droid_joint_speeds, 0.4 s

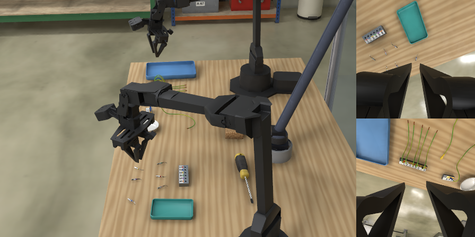R joints 14 3 94 -3 74 -12, 456 -377 189, 17 0 -99, -45 89 -8, 36. L joints 29 7 91 1 81 7, 402 276 173, 0 -1 -100, 38 93 -1, 14. Camera 152 1266 930, 11 -84 -53, -99 -12 -3

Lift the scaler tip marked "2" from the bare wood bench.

[0.32, 0.19, -0.15, -0.03, -0.23, -0.27, 0.45, -0.02, 0.42, -0.01, -0.02, -0.40, -0.44, 0.79]
